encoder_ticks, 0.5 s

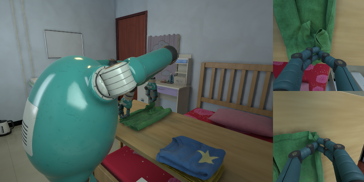R joints 119 27 -111 114 84 -30 22, 316 99 858, -2 36 -93, -4 93 36, 0, tips 0 -9 145, 12 4 147, -12 2 146. L joints 101 35 -84 63 94 -80 -39, 599 85 914, 7 0 -100, -3 100 0, 0, tips 0 6 147, 12 -5 147, -12 -6 147. Torso joints 464. Base. Camera -276 -666 1273, 66 71 -24, 73 -68 1
3405,2350,781,3349,3001,1702,2296,0,0,-9,145,12,4,147,-12,2,146,3195,2449,1096,2769,3117,1143,1602,0,0,6,147,12,-5,147,-12,-6,147,464,0,0,2048

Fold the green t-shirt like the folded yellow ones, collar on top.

3357,2403,777,3389,2864,1746,2361,0,0,8,138,12,-10,141,-12,-7,141,3194,2379,1075,2720,3113,1175,1622,0,0,-13,137,12,6,141,-12,8,141,464,0,0,2048
